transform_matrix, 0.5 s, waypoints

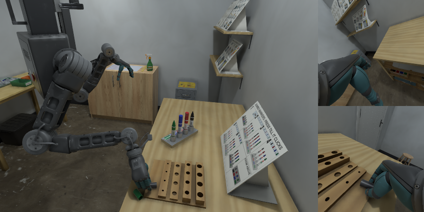R 147 -594 24, 27 -19 -94, -57 -82 1, 9, tips 15 29 125, 15 63 126, 6 43 74, -10 40 66. L 454 70 270, 0 0 -100, -100 0 0, 96, tips 15 12 123, 21 -106 124, 4 -106 125, -13 -107 122. Camera -189 -1026 669, 59 67 -44, 76 -65 2
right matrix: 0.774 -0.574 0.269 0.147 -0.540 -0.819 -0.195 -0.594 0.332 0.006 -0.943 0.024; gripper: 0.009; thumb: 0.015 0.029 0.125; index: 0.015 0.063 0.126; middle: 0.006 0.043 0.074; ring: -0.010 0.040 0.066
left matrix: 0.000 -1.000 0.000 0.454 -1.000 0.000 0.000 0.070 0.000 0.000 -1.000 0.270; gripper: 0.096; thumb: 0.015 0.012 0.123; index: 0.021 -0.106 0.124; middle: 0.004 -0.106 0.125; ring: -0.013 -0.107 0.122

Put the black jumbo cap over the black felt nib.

right matrix: 0.769 -0.581 0.267 0.147 -0.546 -0.814 -0.197 -0.594 0.332 0.006 -0.943 0.039; gripper: 0.000; thumb: 0.017 0.044 0.120; index: 0.018 0.050 0.121; middle: 0.006 0.044 0.069; ring: -0.010 0.041 0.061
left matrix: 0.001 -1.000 0.000 0.454 -1.000 -0.001 0.000 0.070 0.000 0.000 -1.000 0.270
